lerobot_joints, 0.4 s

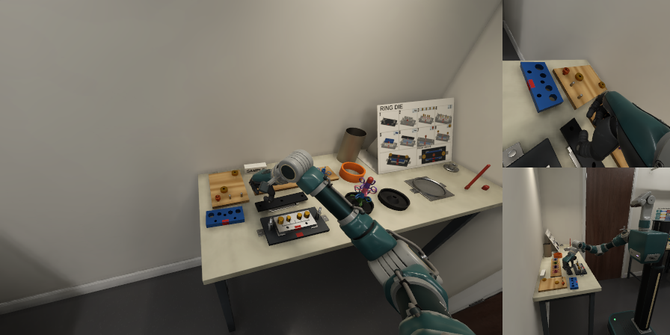R joints 42 39 -33 101 53 -76 4, 588 -145 53, 2 0 -100, 85 53 1, 14, tips 17 25 107, 17 66 107, 6 43 74, -10 40 65, -21 39 59. Torso joints 618. Base. Head -11 38. Camera 138 -20 552, 77 -15 -62, -19 -98 0
{"j1.pos": 41.7, "j2.pos": 39.2, "j3.pos": -33.0, "j4.pos": 101.4, "j5.pos": 52.9, "j6.pos": -76.4, "j7.pos": 3.9, "grip.pos": 15, "thumb_x.pos": 16.9, "thumb_y.pos": 25.0, "thumb_z.pos": 106.8, "index_x.pos": 17.4, "index_y.pos": 65.8, "index_z.pos": 107.5, "middle_x.pos": 6.3, "middle_y.pos": 43.2, "middle_z.pos": 73.6, "ring_x.pos": -9.6, "ring_y.pos": 40.3, "ring_z.pos": 65.4, "little_x.pos": -21.4, "little_y.pos": 39.4, "little_z.pos": 59.2, "t1.pos": 617.9, "forward.pos": 0.0, "left.pos": 0.0, "turn_left.pos": 0.0, "pan.pos": -11.2, "tilt.pos": 37.9}

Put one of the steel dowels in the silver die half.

{"j1.pos": 48.0, "j2.pos": 32.0, "j3.pos": -36.7, "j4.pos": 89.4, "j5.pos": 57.6, "j6.pos": -75.3, "j7.pos": -8.8, "grip.pos": 11, "thumb_x.pos": 17.0, "thumb_y.pos": 26.9, "thumb_z.pos": 106.4, "index_x.pos": 17.6, "index_y.pos": 64.2, "index_z.pos": 107.6, "middle_x.pos": 6.3, "middle_y.pos": 43.2, "middle_z.pos": 74.6, "ring_x.pos": -9.6, "ring_y.pos": 40.3, "ring_z.pos": 66.4, "little_x.pos": -21.3, "little_y.pos": 38.4, "little_z.pos": 59.6, "t1.pos": 617.9, "forward.pos": 0.1, "left.pos": 0.0, "turn_left.pos": 0.0, "pan.pos": -11.0, "tilt.pos": 38.0}
